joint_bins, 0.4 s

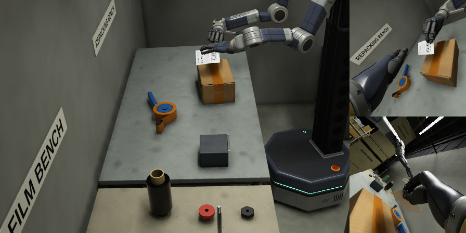R joints -15 19 26 62 88 -75 -116, 545 -11 223, 48 69 -54, 6 58 81, 0, tips 16 40 124, 24 51 124, 6 50 124, -10 43 56, -22 42 51. L joints 10 36 12 71 45 -91 -71, 582 191 258, 16 -24 -96, -51 81 -29, 30, tips 56 -104 75, 27 -143 97, 5 -153 102, -17 -144 97, -39 -120 89. Torso joints 734. Base. Camera 1093 1782 1113, -15 -82 -56, -97 23 -8

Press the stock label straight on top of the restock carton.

136 128 126 114 125 107 106 0 128 128 128 128 128 128 128 128 128 128 128 128 128 128 128 138 138 112 91 121 109 80 79 128 128 128 128 128 128 128 128 128 128 128 128 128 128 128 128 128 128 128
